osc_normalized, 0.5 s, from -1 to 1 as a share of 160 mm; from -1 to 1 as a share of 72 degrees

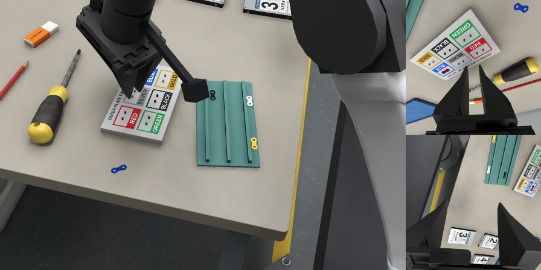R 242 -101 197, 9 21 -97, 93 33 16, 75. L 456 60 68, 29 -14 -95, 45 89 1, 16. Camera 255 495 548, 14 -62 -77, -95 -29 6

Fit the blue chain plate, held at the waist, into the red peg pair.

[0.000, 0.000, 0.000, 0.000, 0.000, 0.000, -1.00, -0.080, 0.262, 0.013, 0.032, -0.011, 0.433, 0.57]
